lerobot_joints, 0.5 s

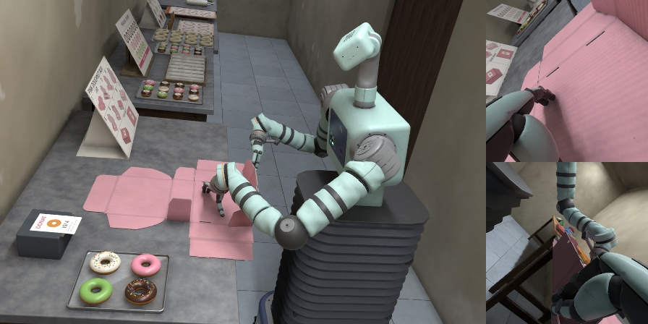R joints -5 28 11 126 120 -97 -34, 320 -202 836, 15 44 -89, 19 87 46, 0, tips 12 33 105, 18 40 105, 4 41 105. L joints 53 31 -50 96 79 -73 10, 475 0 796, 1 1 -100, -33 94 1, 81, tips 13 31 88, 18 -112 88, 3 -114 87. Torso joints 214. Base. Camera 613 1311 1676, -14 -87 -47, -99 9 13
{"right_j1.pos": -5.4, "right_j2.pos": 27.9, "right_j3.pos": 10.7, "right_j4.pos": 126.0, "right_j5.pos": 119.6, "right_j6.pos": -97.3, "right_j7.pos": -33.7, "right_grip.pos": 0, "right_thumb_x.pos": 11.9, "right_thumb_y.pos": 32.6, "right_thumb_z.pos": 105.0, "right_index_x.pos": 17.9, "right_index_y.pos": 40.0, "right_index_z.pos": 104.7, "right_middle_x.pos": 3.8, "right_middle_y.pos": 40.7, "right_middle_z.pos": 105.0, "left_j1.pos": 53.0, "left_j2.pos": 30.7, "left_j3.pos": -50.3, "left_j4.pos": 95.9, "left_j5.pos": 79.0, "left_j6.pos": -72.8, "left_j7.pos": 9.8, "left_grip.pos": 100, "left_thumb_x.pos": 12.8, "left_thumb_y.pos": 31.5, "left_thumb_z.pos": 88.2, "left_index_x.pos": 17.6, "left_index_y.pos": -111.7, "left_index_z.pos": 88.2, "left_middle_x.pos": 3.3, "left_middle_y.pos": -114.2, "left_middle_z.pos": 86.8, "t1.pos": 213.9, "forward.pos": 0.0, "left.pos": 0.0, "turn_left.pos": 0.0}

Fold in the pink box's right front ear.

{"right_j1.pos": 12.0, "right_j2.pos": 32.5, "right_j3.pos": 1.2, "right_j4.pos": 119.2, "right_j5.pos": 112.9, "right_j6.pos": -99.5, "right_j7.pos": -20.4, "right_grip.pos": 0, "right_thumb_x.pos": 12.2, "right_thumb_y.pos": 36.0, "right_thumb_z.pos": 104.1, "right_index_x.pos": 18.0, "right_index_y.pos": 40.3, "right_index_z.pos": 104.5, "right_middle_x.pos": 3.8, "right_middle_y.pos": 40.3, "right_middle_z.pos": 104.3, "left_j1.pos": 54.1, "left_j2.pos": 29.8, "left_j3.pos": -51.5, "left_j4.pos": 93.9, "left_j5.pos": 79.6, "left_j6.pos": -74.5, "left_j7.pos": 10.5, "left_grip.pos": 100, "left_thumb_x.pos": 12.2, "left_thumb_y.pos": 31.1, "left_thumb_z.pos": 89.5, "left_index_x.pos": 17.7, "left_index_y.pos": -107.4, "left_index_z.pos": 91.8, "left_middle_x.pos": 4.2, "left_middle_y.pos": -105.5, "left_middle_z.pos": 95.9, "t1.pos": 213.0, "forward.pos": 0.0, "left.pos": -0.2, "turn_left.pos": 0.0}
